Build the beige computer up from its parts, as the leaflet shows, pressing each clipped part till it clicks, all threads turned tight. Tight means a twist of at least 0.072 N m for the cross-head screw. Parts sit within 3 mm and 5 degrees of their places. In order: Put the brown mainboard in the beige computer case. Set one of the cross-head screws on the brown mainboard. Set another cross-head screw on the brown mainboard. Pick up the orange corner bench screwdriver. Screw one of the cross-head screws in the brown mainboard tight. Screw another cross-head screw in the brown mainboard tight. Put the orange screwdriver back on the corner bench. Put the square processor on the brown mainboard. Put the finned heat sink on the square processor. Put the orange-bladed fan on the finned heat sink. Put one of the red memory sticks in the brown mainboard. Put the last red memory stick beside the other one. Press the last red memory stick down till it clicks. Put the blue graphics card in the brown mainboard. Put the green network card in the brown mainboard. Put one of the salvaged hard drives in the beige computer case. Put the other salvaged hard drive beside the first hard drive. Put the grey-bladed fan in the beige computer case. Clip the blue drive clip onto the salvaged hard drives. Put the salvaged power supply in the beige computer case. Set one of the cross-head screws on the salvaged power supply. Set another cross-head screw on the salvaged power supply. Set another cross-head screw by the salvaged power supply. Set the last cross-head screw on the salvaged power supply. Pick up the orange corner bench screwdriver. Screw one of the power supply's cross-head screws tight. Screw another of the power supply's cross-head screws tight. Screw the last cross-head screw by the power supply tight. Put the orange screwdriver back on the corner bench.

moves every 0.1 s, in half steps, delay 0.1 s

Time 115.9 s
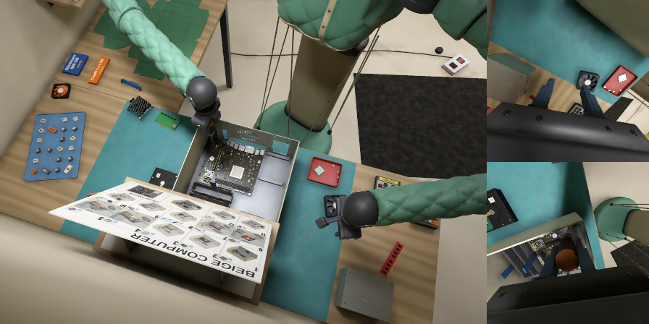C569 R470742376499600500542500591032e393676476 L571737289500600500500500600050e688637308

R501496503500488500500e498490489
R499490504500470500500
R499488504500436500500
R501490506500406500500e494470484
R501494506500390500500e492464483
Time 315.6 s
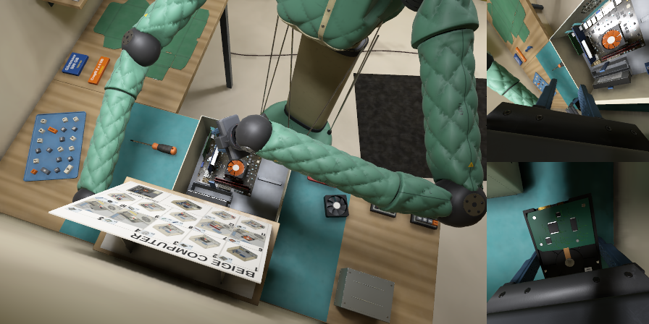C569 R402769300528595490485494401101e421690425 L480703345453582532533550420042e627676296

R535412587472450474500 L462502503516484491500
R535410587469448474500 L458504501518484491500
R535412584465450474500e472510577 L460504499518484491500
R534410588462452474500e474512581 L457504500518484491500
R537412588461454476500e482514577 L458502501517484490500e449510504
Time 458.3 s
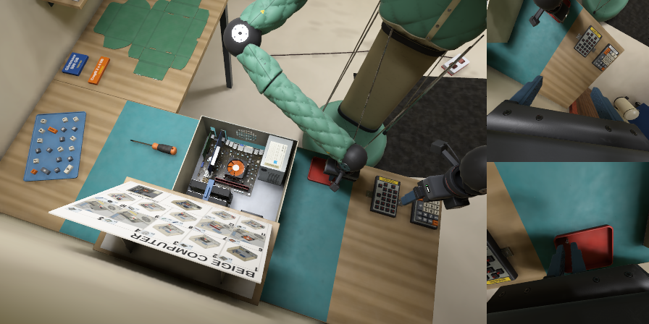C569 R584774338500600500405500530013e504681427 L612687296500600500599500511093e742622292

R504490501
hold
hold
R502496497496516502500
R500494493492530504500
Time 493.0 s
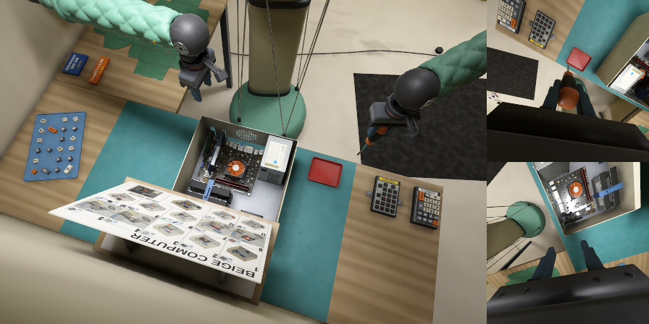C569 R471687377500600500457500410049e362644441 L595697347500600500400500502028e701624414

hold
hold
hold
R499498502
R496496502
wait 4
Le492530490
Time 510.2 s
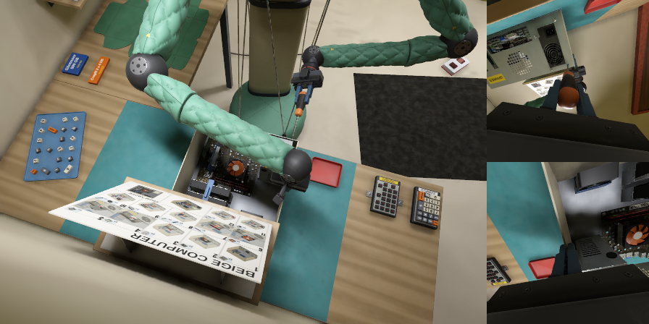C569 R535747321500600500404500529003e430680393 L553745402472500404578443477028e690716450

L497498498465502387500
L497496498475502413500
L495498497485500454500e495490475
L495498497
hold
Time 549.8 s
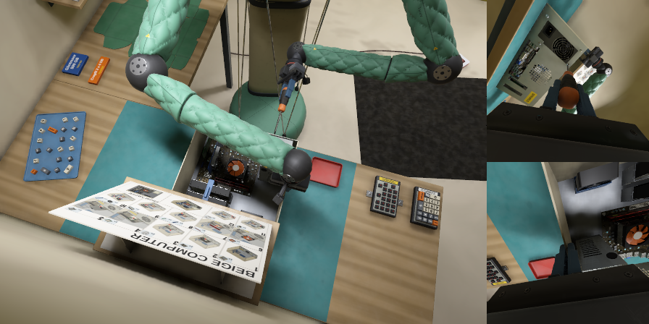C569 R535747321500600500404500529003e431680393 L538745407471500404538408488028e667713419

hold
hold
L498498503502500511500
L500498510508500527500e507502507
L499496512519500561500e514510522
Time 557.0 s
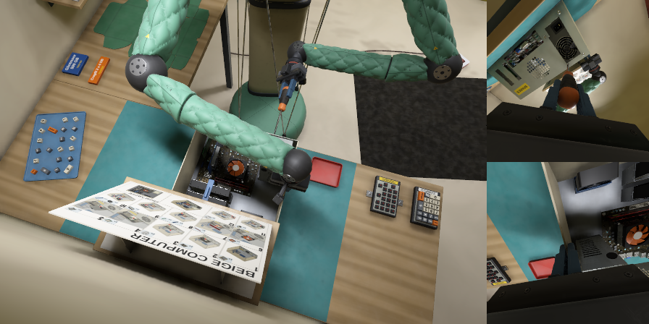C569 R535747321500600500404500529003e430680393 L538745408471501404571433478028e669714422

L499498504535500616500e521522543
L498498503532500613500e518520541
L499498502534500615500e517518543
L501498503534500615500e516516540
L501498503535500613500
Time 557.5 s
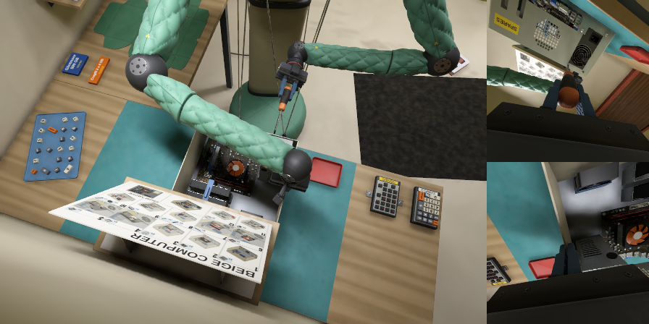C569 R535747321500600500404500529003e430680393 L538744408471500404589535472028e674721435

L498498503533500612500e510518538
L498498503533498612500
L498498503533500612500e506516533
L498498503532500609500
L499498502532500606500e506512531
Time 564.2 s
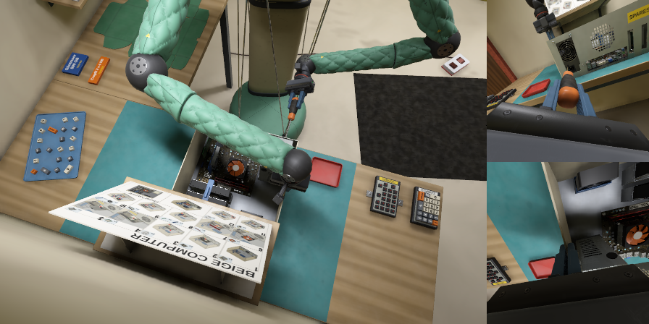C569 R535747321500600500404500529003e430680393 L550768410471500404416549525029e684726459

L513526502529500597500e505504518
L513526502530500598500e505504518
L512528501529500597500e504504515
L512528501529502597500e503504514
L507518490522500575500e498502503
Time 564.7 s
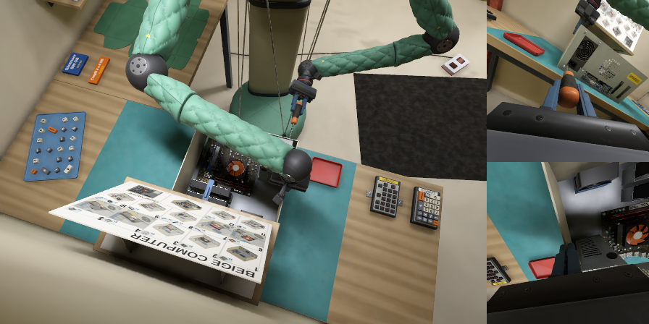C569 R535747321500600500404500529003e430680393 L554776410471500404413458526029e686728465

L500512483514500551500
L494506484508500527500
L497502491505500513500
L499498497
L499498502499500502500
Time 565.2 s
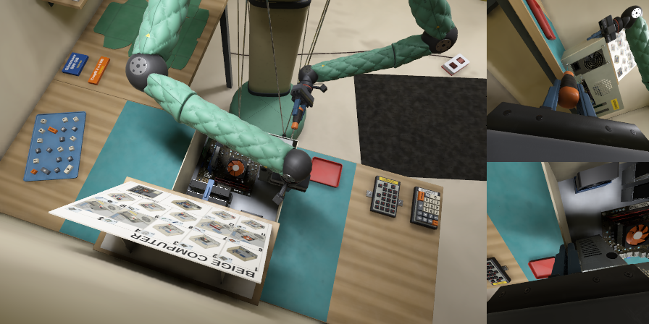C569 R535747321500600500404500529003e430680393 L555779406471500404439423518029e685729466

hold
hold
L493498496
L490498490
L491498489
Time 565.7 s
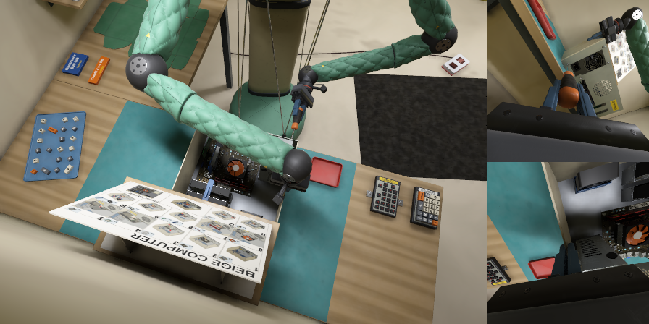C569 R535747321500600500404500529003e430680393 L554780406471500404439423519029e685729466

L494496491
L494496491
L496496492497500493500
L496498495486500457500e495498479
L498498496474500417500
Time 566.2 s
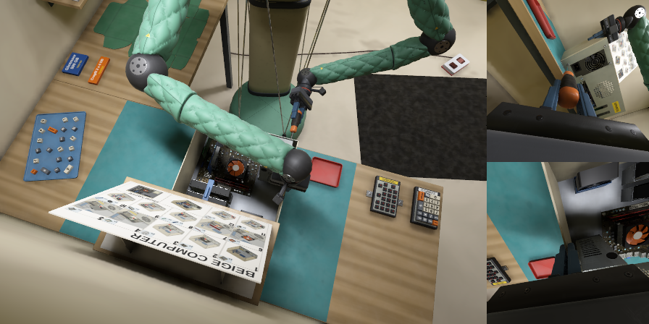C569 R535747321500600500404500529003e430680393 L553780403471500404438424519029e684730465

L496496495467500395500e494492469
L497496498468500391500
L497496498466500390500e495490468
L499498497466500390500
L499496497466500390500e497488469
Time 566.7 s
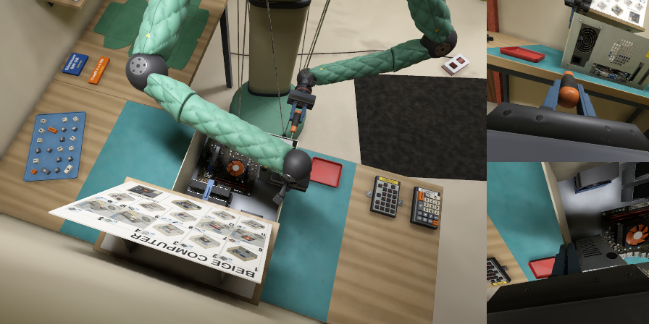C569 R535747321500600500404500529003e430680393 L553780403472500404404506528029e683728460

L499496497466500390500
L497496498466500390500e495490468
L497496498466500390500
L497494498467500388500e495488465
L497496498467500388500
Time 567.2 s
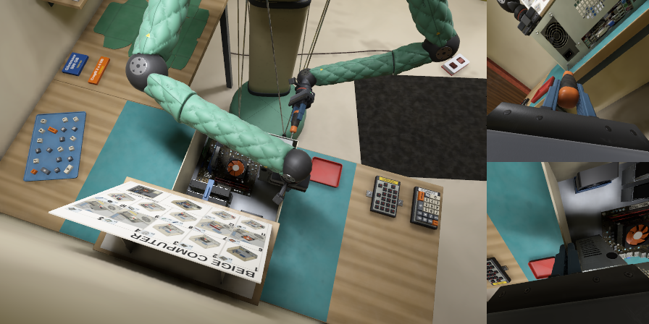C569 R535747321500600500404500529003e430680393 L553780403472500404456589513029e682726454

L497496498466502390500e492486466
L498496496466502390500
L497494498467502388500e493484464
L497496498468500391500
L497496498464500389500e490486462
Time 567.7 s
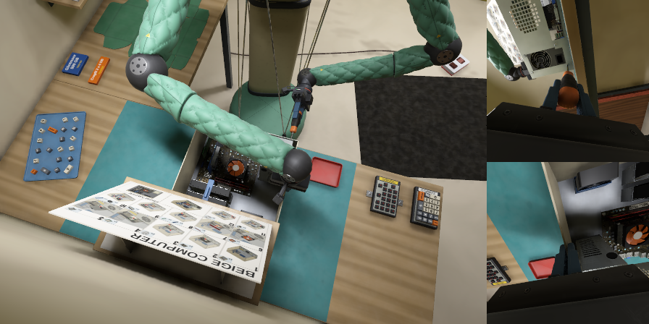C569 R535747321500600500404500529003e430680393 L553779403471500404551585485029e681723447

L497496498466502390500
L497496498468500391500e487486462
L497496498466500390500
L497496498466500390500e484486460
L497498498467500388500
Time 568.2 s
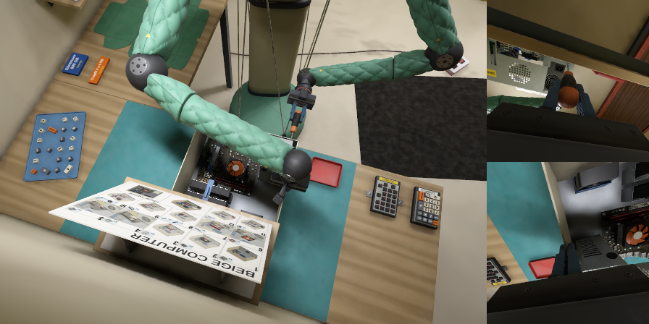C569 R535747321500600500404500529003e430680393 L553779403472500404596497472029e678721440

L497498498466500390500e484484460
L497498498465500387500
L497496498468500391500e480482458
L497498498467500388500
L497498498466500393500e479480457
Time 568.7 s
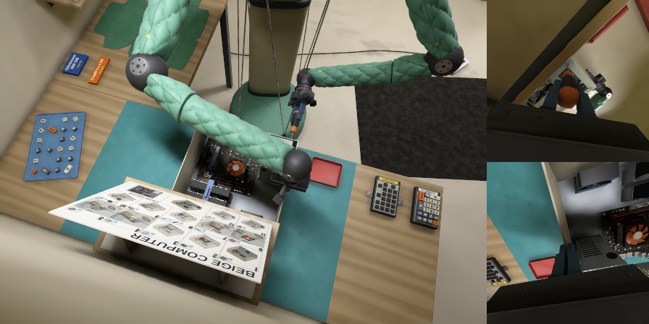C569 R535747321500600500404500529003e430680393 L553779403472500404545412487029e674717431

L497498498475500420500
L497496498488500461500
hold
hold
L499496504502502511500
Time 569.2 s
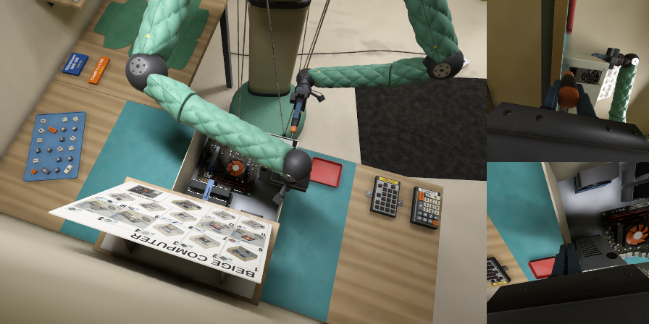C569 R535747321500600500404500529003e430680393 L553779403472500404491400503029e672715426

L502496508507502529500
L502498511516500562500e512508518
L502496508526500590500e514512526
L499496504530500605500
L499496502531500608500e514510529
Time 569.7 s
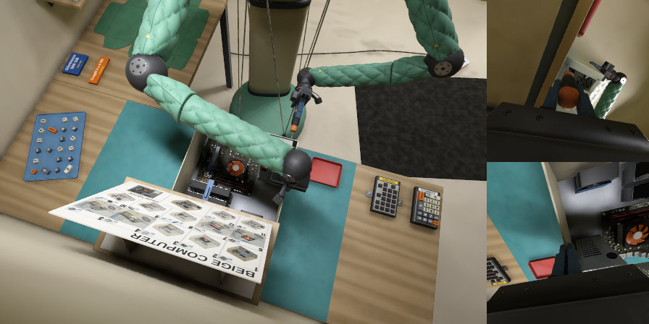C569 R535747321500600500404500529003e430680393 L553779404471500404532406490029e674717430

L499498504532500609500
L499496502531502608500e512508525
L499498504532500609500
L499496502532500609500e509508523
L501498503532500609500
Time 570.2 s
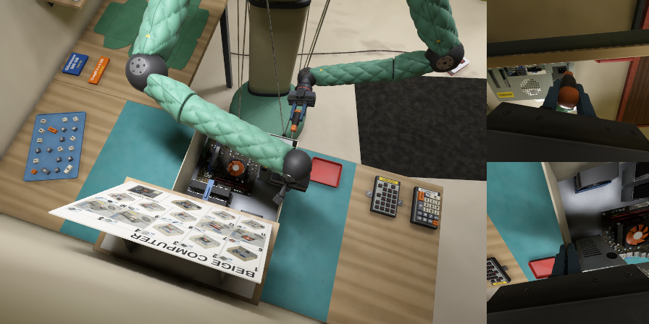C569 R535747321500600500404500529003e430680393 L553779404471500404594480472029e678720439

L499498502531500611500e508506520
L501498503532500609500
L499496502531500608500e507508519
L498498503531500611500
L499498502532500609500e505508518
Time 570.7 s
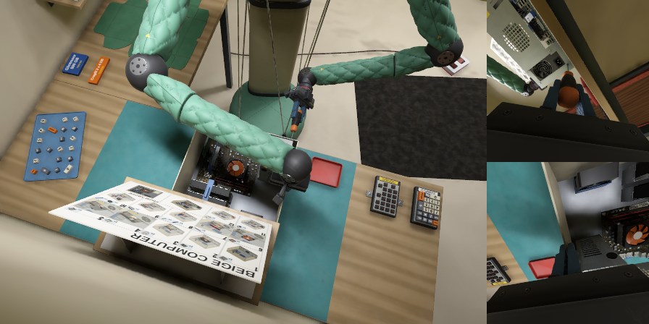C569 R535747321500600500404500529003e430680393 L554779404471500404564575481029e681723446

L501500503532500606500
L499498502532500609500e503506517
L498498503531500608500
L498498503531502611500e503506517
L498500503532502609500
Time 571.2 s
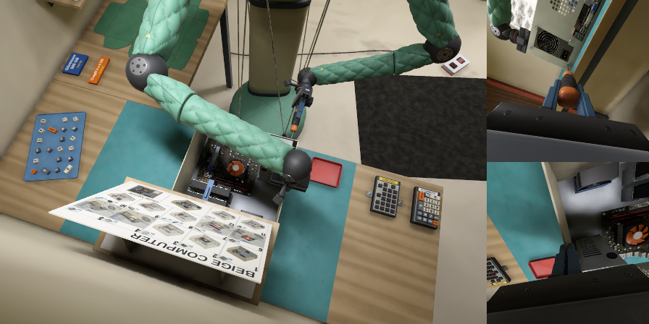C569 R535747321500600500404500529003e430680393 L554779404471500404471595509029e682725453

L497498501532500606500e500506514
L498496503532500609500
L498496503531500611500e500506514
L498498503532500606500
L496498502521500569500
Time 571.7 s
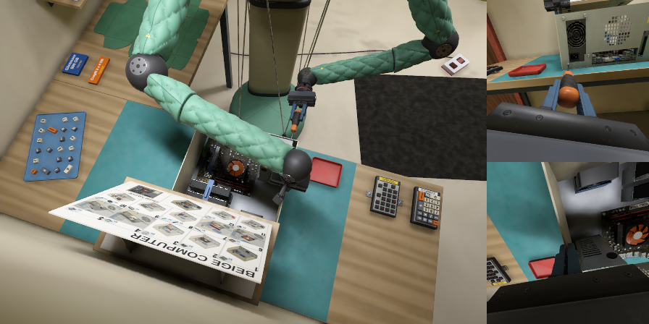C569 R535747321500600500404500529003e430680393 L554780404471500404407523528029e683727459

L499498502507500529500
hold
L499496502
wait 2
L497498501
L496498499e496498485
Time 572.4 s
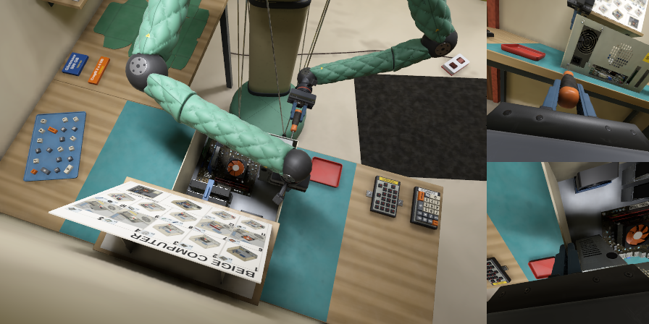C569 R535747321500600500404500529003e430680393 L554780404471500404405490529029e683728461

L494498494
L494498491498500492500
L497498493487500455500
L498496496473502414500e498490474
L498496496468500394500
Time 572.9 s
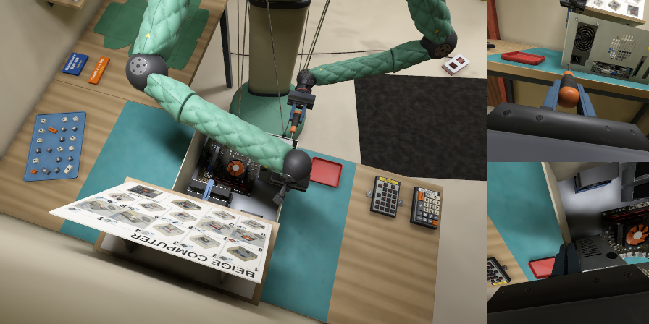C569 R535747321500600500404500529003e430680393 L553780403471500404405512528029e683728459

L498496496466500385500e495488465
L498496496465500384500
L498496496465502387500e495486465
L498496496465500387500
L497494498467500388500e492488466
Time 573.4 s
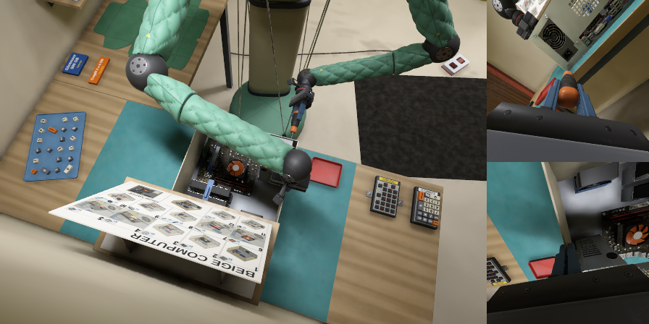C569 R535747321500600500404500529003e430680393 L553780402471500404463592511029e682726453

L497494498467500388500
L497496498465500387500e491486463
L497496498465502384500
L497496498465502387500e491484463
L497496498467500388500
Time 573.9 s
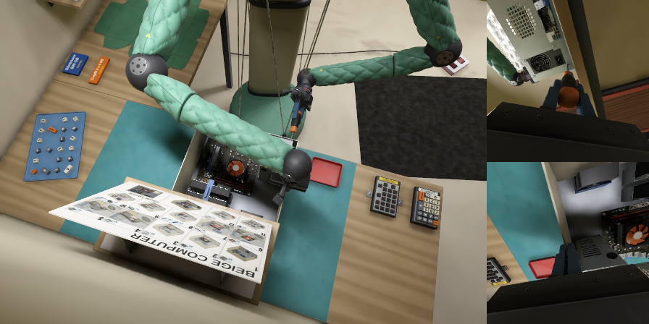C569 R535747321500600500404500529003e430680393 L553779402471500404559579482029e680723446

L495496497465500387500e487486462
L495496497467500388500
L495496497466500385500e485484458
L497498498466502385500
L497498498465502387500e485482458
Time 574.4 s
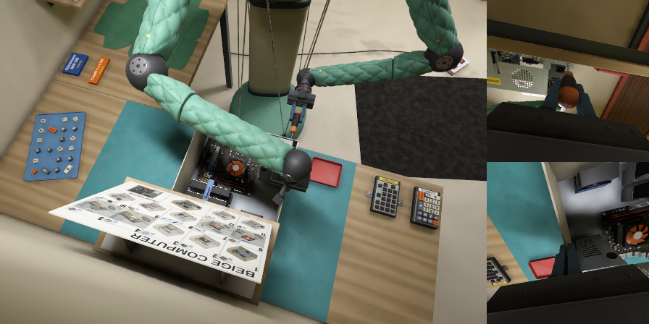C569 R535747321500600500404500529003e430680393 L553779403472500404595484472029e678720439

L495498497467500388500
L495498497466500385500e480482458
L498498496467502388500
L498498496465502384500e479478452
L497498498468500391500
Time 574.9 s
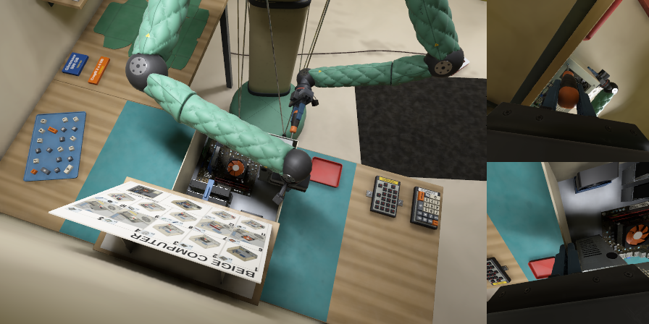C569 R535747321500600500404500529003e430680393 L553779402471500404533406490029e674717430

L495498497478500429500
L498496496491500470500
L498496496
hold
L497498498
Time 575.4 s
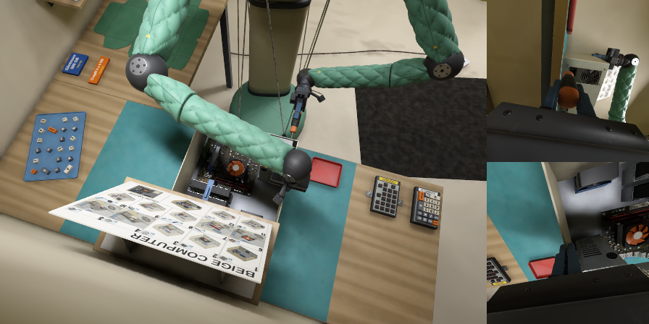C569 R535747321500600500404500529003e430680393 L553779403471500404492400502029e671715425

L498498503502500508500e499496494
L502498508506500523500
L502496511515502556500
L500496510524502589500e518508527
L499496504530500605500e515510527
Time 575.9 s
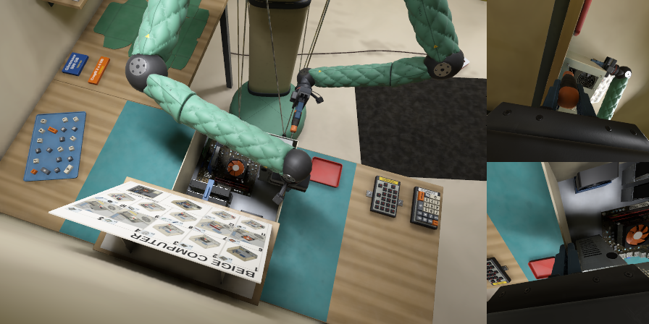C569 R535747321500600500404500529003e430680393 L553780404471500404520402494029e673716427

L499496504532500609500
L499496502531500608500e515510527
L499496502531500608500
L499496502532502609500e512508525
L499498504532502609500
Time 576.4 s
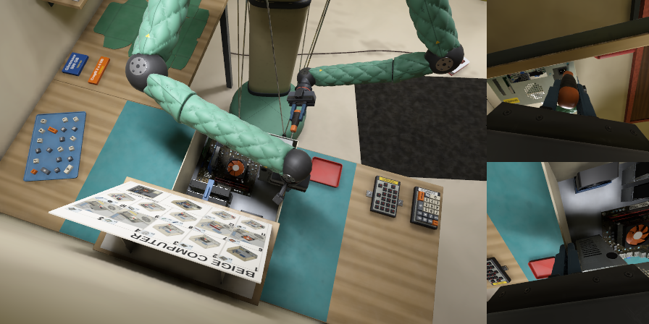C569 R535747321500600500404500529003e430680393 L553779404471500404591469473029e677719436

L499498502531500608500e509508523
L501498503532500609500
L499498502532500609500e507508522
L501498503532500609500
L499498502531500611500e507508519
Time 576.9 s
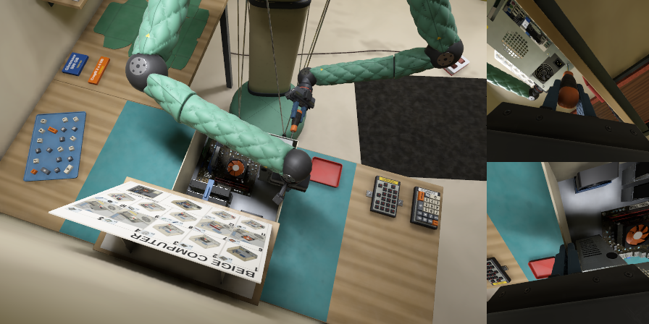C569 R535747321500600500404500529003e430680393 L554779404471500404572566478029e680722444

L498498503531500608500
L499498502534500610500e505508518
L499498502534500610500
L499498502532500609500e503506517
L498498503531500611500
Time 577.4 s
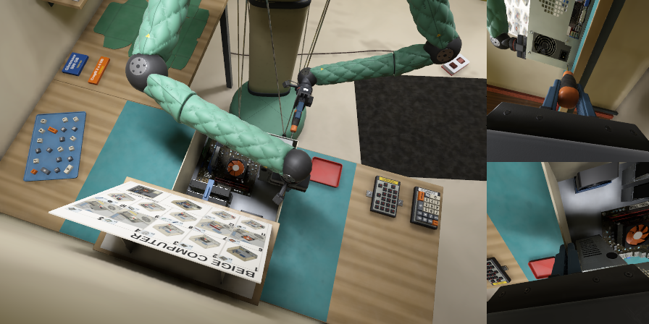C569 R535747321500600500404500529003e430680393 L554780404471500404483598506029e682725451

L498498503531500611500e502506516
L498498503531500611500
L498498503532502609500e502506516
L498498503532502606500
L497496501532500606500e501506513
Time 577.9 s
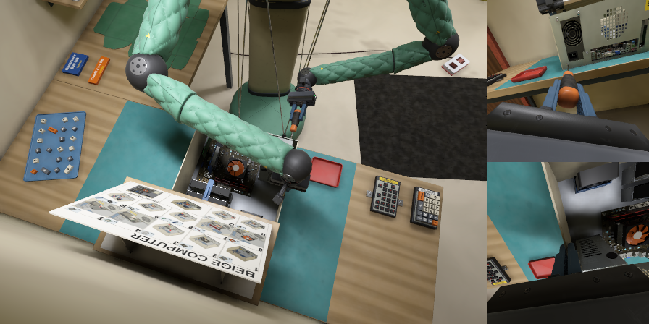C569 R535747321500600500404500529003e430680393 L554780404471500404410535527029e683727457

L498498503522500575500
L498496503509500533500
L499496502
hold
hold
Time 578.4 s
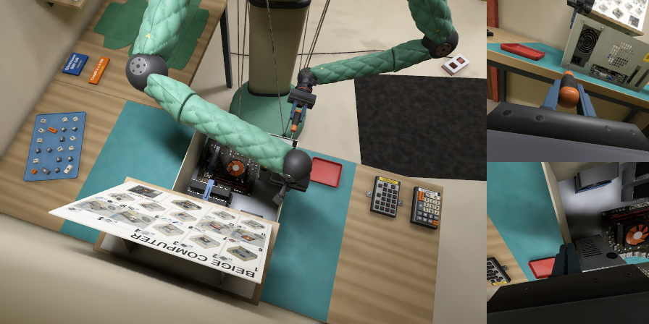C569 R535747321500600500404500529003e430680393 L554780404471500404405490529029e683728460

L497498501
L497496498497500501500
L496496495
L496496492499500497500
L497496493489500463500e495494479
L498496496475500420500
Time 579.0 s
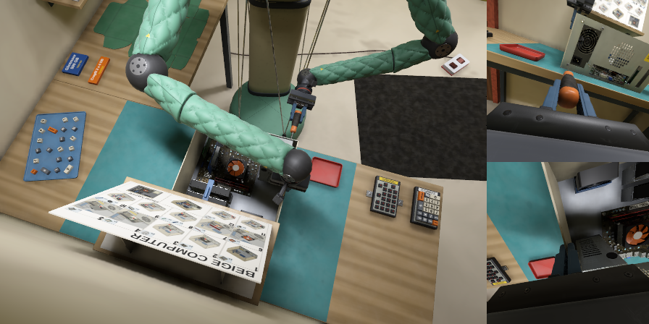C569 R535747321500600500404500529003e430680393 L553780402471500404405491529029e683728459

L498496496467500395500e494490469
L498496496464500389500
L498496496465500387500e494490467
L498496496464500386500
L498496496464500389500e492488466
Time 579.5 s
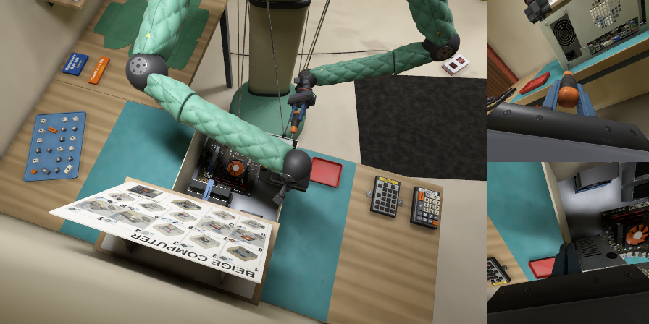C569 R535747321500600500404500529003e430680393 L553780402471500404435573520029e682726454

L498496496464500386500
L498496496465500387500e490486464
L498496496465500387500
L497496498465500387500e490486464
L497496498465500387500
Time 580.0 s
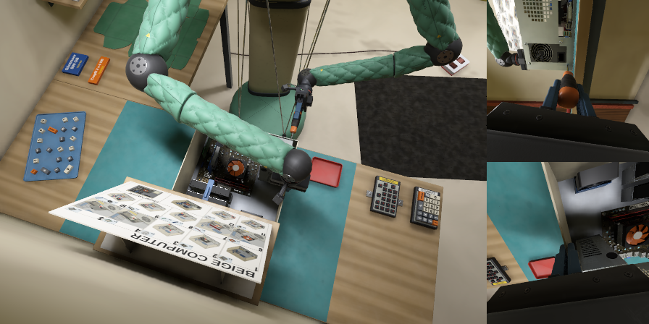C569 R535747321500600500404500529003e430680393 L553779402471500404529595492029e681723447

L495496497465500387500e487488462
L495496497467500388500
L495496497465500384500e486484459
L498496496465502387500
L498498496465500387500e485482458
